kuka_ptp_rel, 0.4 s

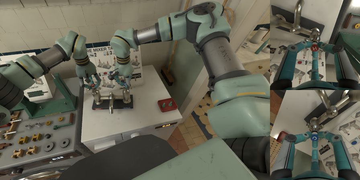R joints 106 28 -118 94 -100 83 -145, 526 -147 1030, 0 0 -100, 100 4 0, 18, tips 0 -18 145, 15 8 146, -14 8 146. L joints 87 9 -84 66 -133 114 139, 585 23 1030, 0 0 -100, -49 87 0, 18, tips 0 16 146, 16 -9 146, -15 -8 146. Torso joints 451. Base. Head -22 49. Camera 100 -30 1484, 61 -25 -75, -38 -93 0

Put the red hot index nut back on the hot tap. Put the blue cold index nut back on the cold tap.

R: PTP_REL {A1 -0.53, A2 0.02, A3 -0.09, A4 0.20, A5 -0.40, A6 -0.49, A7 0.53}
R: GRIP(3.5)
L: PTP_REL {A1 -0.55, A2 0.03, A3 -0.01, A4 0.17, A5 -0.23, A6 -0.43, A7 0.34}
L: GRIP(3.3)
